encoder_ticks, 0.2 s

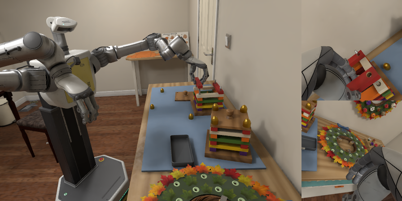R joints 94 95 -71 114 -96 76 -127, 544 -342 260, 0 0 -100, 98 -17 0, 30, tips 15 28 134, 25 73 135, 7 74 135, -11 74 132. L joints 86 63 -77 101 62 -81 84, 746 275 184, 0 0 -100, -92 -40 0, 19, tips 16 -33 134, 25 -68 135, 6 -68 135, -12 -68 131. Torso joints 650. Base. Camera 1020 -729 558, -46 78 -42, 88 47 -8
3114,3125,1236,3347,957,2909,608,30,15,28,134,25,73,135,7,74,135,-11,74,132,3026,2761,1172,3202,2754,1131,3003,19,16,-33,134,25,-68,135,6,-68,135,-12,-68,131,650,0,0,2048

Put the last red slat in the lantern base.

3114,3126,1236,3347,957,2909,608,30,15,28,134,25,73,135,7,74,135,-11,74,132,3017,2759,1170,3206,2744,1135,3011,4,16,-53,127,24,-56,131,7,-63,133,-12,-64,130,650,0,0,2048
